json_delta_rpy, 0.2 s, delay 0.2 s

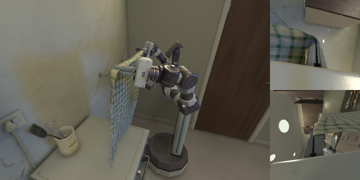R 236 405 1520, 3 99 15, 28 14 -95, 2. L 241 781 1532, 87 46 20, -14 -16 98, 2. Camera 15 1168 1683, 30 -83 -48, -94 -33 -1

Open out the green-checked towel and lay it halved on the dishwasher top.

{"right": {"position": {"x": 0.6, "y": -0.1, "z": 0.0}, "rotation": {"roll": 0.0, "pitch": 0.1, "yaw": 0.0}, "grip": 0.00}, "left": {"position": {"x": 0.4, "y": 0.0, "z": -0.5}, "grip": 0.05}}
